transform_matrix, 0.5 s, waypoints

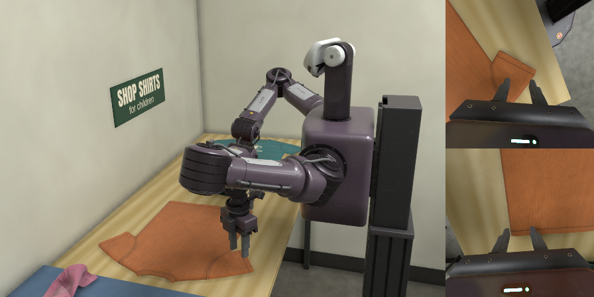R 366 -144 820, 0 0 -100, 100 2 0, 43. L 292 158 842, 0 0 -100, -84 55 0, 41. Base. Camera -31 1159 1539, 32 -88 -35, -94 -33 -4
right matrix: -0.019 1.000 -0.002 0.366 1.000 0.019 -0.004 -0.144 -0.004 -0.002 -1.000 0.820; gripper: 0.043
left matrix: -0.550 -0.835 0.001 0.292 -0.835 0.550 0.001 0.158 -0.001 -0.001 -1.000 0.842; gripper: 0.041
base: 0.000 0.000 0.000

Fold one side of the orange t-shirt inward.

right matrix: -0.019 1.000 -0.003 0.367 1.000 0.019 0.004 -0.144 0.004 -0.003 -1.000 0.812; gripper: 0.036
left matrix: 0.005 -1.000 0.003 0.287 -1.000 -0.005 0.000 0.157 0.000 -0.003 -1.000 0.812; gripper: 0.037
